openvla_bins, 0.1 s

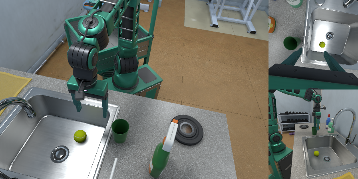R -170 87 714, -8 67 74, -98 -20 8, 98. Camera 1658, 8 -67 -74

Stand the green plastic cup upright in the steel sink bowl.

145 134 125 128 128 128 196
